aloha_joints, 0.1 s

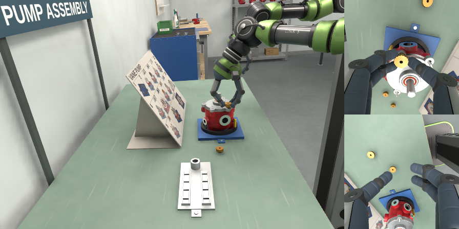R joints -25 -35 128 -23 -59 -142, 295 -163 1011, 0 0 -100, -99 12 0, 30, tips 0 -24 146, 12 23 147, -12 23 146. L joints -32 -26 118 -31 -66 -126, 323 131 978, -2 1 -100, 96 27 -1, 15, tips 0 18 144, 12 -14 146, -12 -14 146. Torso joints 842. Base. Camera 279 959 1319, 26 -87 -41, -97 -24 -9
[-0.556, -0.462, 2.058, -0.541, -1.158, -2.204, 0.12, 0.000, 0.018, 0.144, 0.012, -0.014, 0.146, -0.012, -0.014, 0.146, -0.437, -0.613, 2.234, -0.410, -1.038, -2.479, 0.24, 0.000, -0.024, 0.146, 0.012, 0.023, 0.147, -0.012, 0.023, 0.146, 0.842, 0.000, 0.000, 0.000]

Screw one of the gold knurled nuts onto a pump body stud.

[-0.441, -0.513, 2.087, -0.259, -0.919, -2.729, 0.00, 0.000, 0.012, 0.142, 0.012, -0.009, 0.144, -0.012, -0.010, 0.145, -0.438, -0.613, 2.234, -0.411, -1.039, -2.478, 0.24, 0.000, -0.024, 0.146, 0.012, 0.022, 0.147, -0.012, 0.023, 0.147, 0.842, 0.000, 0.000, 0.000]
